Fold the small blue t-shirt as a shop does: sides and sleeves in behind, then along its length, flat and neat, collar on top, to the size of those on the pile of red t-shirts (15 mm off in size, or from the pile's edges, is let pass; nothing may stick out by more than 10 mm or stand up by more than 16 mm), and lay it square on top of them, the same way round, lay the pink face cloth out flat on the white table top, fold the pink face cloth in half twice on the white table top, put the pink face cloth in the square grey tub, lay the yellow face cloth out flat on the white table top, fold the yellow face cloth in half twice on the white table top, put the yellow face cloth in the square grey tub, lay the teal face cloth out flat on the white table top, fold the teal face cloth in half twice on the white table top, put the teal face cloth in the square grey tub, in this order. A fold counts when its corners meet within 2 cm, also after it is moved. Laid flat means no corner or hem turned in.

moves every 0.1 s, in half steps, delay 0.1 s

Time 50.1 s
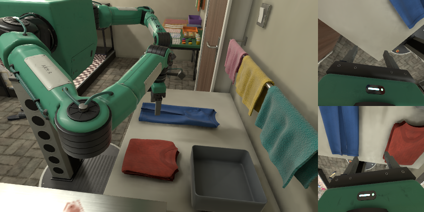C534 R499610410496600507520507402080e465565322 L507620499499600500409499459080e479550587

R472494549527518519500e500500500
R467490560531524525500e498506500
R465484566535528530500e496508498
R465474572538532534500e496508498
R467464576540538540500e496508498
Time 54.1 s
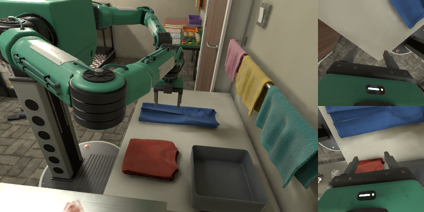C534 R512610411500600500599500489080e472550327 L507620499499600500409499459080e479550587

L500498498500502498500
R506500502 L510498490500506498500
R516504505e511498514 L521498479500510500500
R526508509e517496521 L533500470500514500500
R533510511e519500525 L538500464500518500500
R537514512e519512527 L542502460500522500500
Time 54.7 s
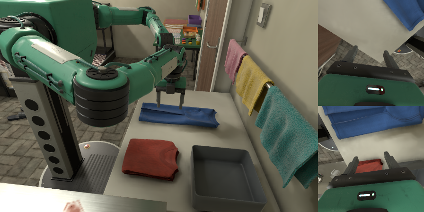C534 R515611412500600500599500489080e474550329 L510620496500600500407500464080e482550583

R539514512500500500500e519514529 L546500456500524500500
R541518514e522514533 L550504452500524500500
R545518514e522510533 L554504450500524498500
R545520516e522512535 L556506449500526498500
R545522516e522512537 L558506447500528498500
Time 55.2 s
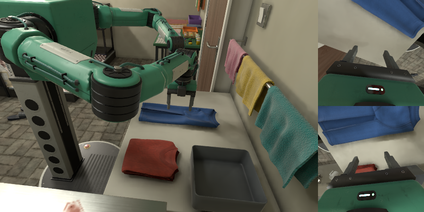C534 R526615415499600500599501489080e479553336 L522621485499600500401499484080e492551570

R545524516 L558506447500528500500
R545524516500500498505 L556508447500526500505
R543524514 L554512450500518498500
R541526514 L552514452500510498500
R539526512 L550518456
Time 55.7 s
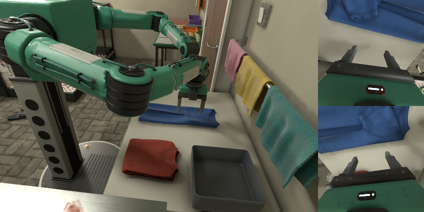C534 R539622420500600500599500489085e484556346 L539625470499600500400499509085e501553553

R535526512 L546520458e519510437
R531524511 L540524462
R527522511 L535522466
R522518509 L527520473
R516514507 L523514477
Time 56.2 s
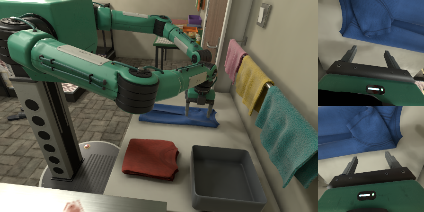C534 R549629423500600500599500489085e487560354 L551631459499600500401499511085e505556538

R508508504 L511506487
hold
L498498502
hold
hold
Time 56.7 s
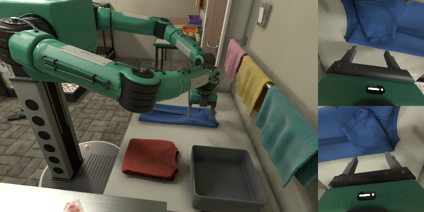C534 R551632424500600500599500489085e488561357 L555633456500600500401500511085e506558533

hold
hold
L498498502
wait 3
R498502500 L498502498
R498508500 L498508498
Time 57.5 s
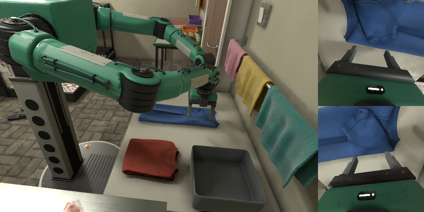C534 R551632424500600500599500489085e488561357 L555633456500600500401500511085e506558534

R498512500 L498512498
R498514500 L498514498
R498516502 L498518496
R498520502 L498520496
R498520502 L498520496
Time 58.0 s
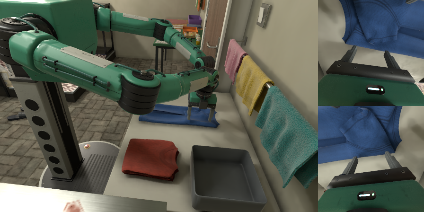C534 R551635424500600500599500489085e488563357 L555636456500600500401500510085e506560532

R498520502 L498518496
R496518502e503506512 L498518496
R496516500 L498516498
R498512500 L498514498
R498510502 L498510500
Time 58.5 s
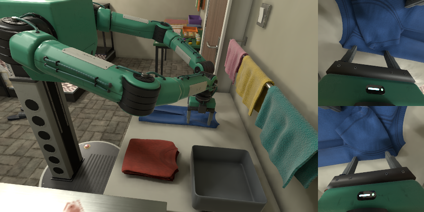C534 R551641424500600500599500489085e488565359 L555642455500600500401500511085e505563531

L498504500
R498502500
L498500500
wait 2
R498500496 L498498502
R498500494 L498498506
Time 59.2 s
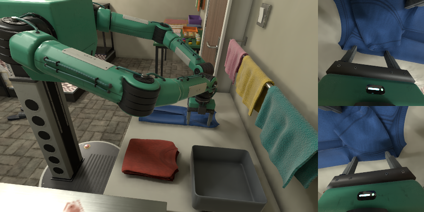C534 R551642425500600500599500489085e488566359 L555644455500600500401500510085e505564530

R498500494 L500498508
R498502494 L500500506
R498502492 L498500506
R498500490 L498500506
R498500490 L498498508
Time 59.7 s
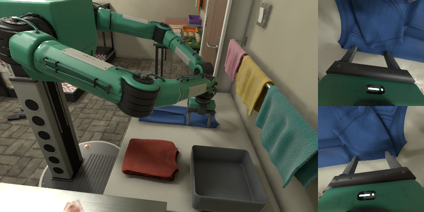C534 R551642423500600500599500489085e488566358 L555644456500600500401500510085e505564531

R498500492 L498498506
R498500492 L500498506
R498500492 L498498506
L498498504
hold
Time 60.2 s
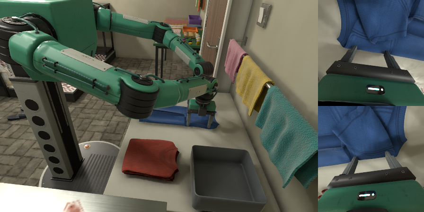C534 R551642421500600500599500489085e487566357 L555644458500600500401500510085e505564533

hold
R496482498 L496482500
R494466498 L494466502e504478504
R490460500 L490458502
R482462503 L484462503
R468468503 L468468501
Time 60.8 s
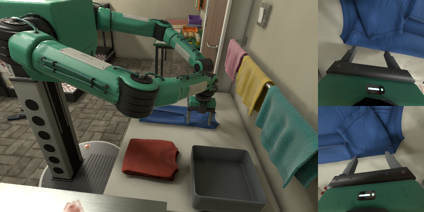C534 R550637421500600500599500489085e487564355 L554639458500600500401500511085e505560535

R452474506e495486480 L452474502
R432478509e491488472 L432478503
R420482512e487492469 L418484504
R414488512e487500473 L414490506
R418492512e487504477 L418494504
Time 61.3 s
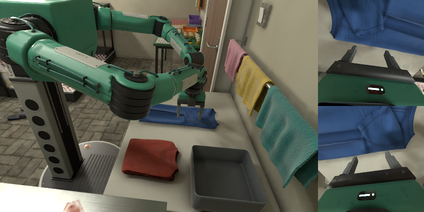C534 R536631423501600500599499489085e484560347 L540632459500600500401500510085e504557543

R422498512e489504480 L422498504
R426500511 L424500503
R430502509 L428502505
R432504509 L432504505
R438506511 L440506503
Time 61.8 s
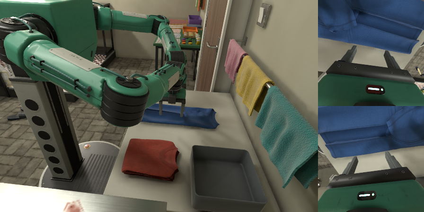C534 R517631426501600500599499489085e481561341 L520632460500600500401500510085e502557549

R446506508 L446508502
R454506506 L454508502e498504502
R462506506 L462506502
R478504503 L478502501
hold
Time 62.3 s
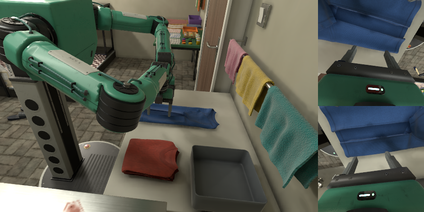C534 R504633428500600500599500489085e479563340 L507634461500600500401500510085e501559552

R498498500
hold
hold
hold
R500504500 L498504498
R500510500 L500510498
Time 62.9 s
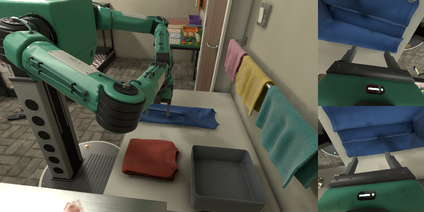C534 R503633428500600500599500489085e479564340 L506634461500600500401500510085e501559552

R500516500 L500516498
R500518502 L500518498
R500520502 L500520498
R502522500 L502520496
R502522500e500506502 L502520496
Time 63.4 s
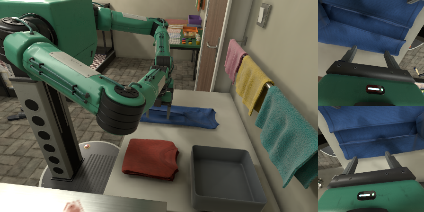C534 R503637428500600500599500489085e479566340 L507638461500600500401500510085e500561551

R500520500 L500520498
R500514500 L500516498
R500512500 L500512500
R500506498 L500506502
R498502496 L500502504
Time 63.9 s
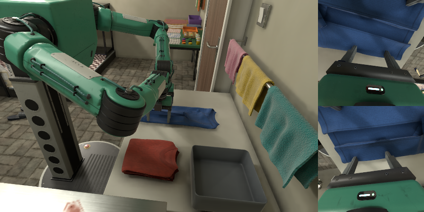C534 R504642428500600500599500489085e479568341 L507643460500600500401500511085e500564549

R498498494 L498500506
R498498494 L498500506
R498498494 L498500506
R498500494 L498500506
R498500494 L498500506
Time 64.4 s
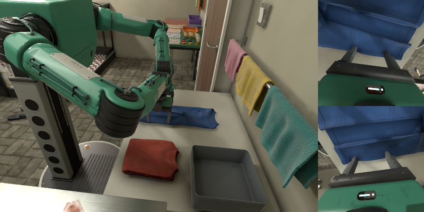C534 R504642427500600500599500489085e478568340 L508644461500600500401500511085e500564550

R498500494 L498498506
R498498494 L498498506
R498498496 L500498506
R498498498
L498500502
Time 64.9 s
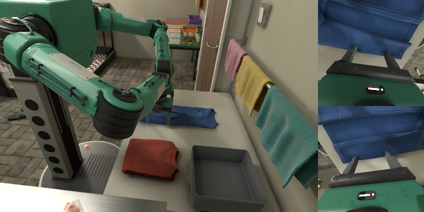C534 R504643426500600500599500489085e478568339 L508644463500600500401500511085e499564552

hold
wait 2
R496484500500500500494 L496484500500500500494
R494470500500500500490 L492468500500500500490
R488464503500500500490 L486462501500500498490
R480468505500500500485 L478468499500500500485
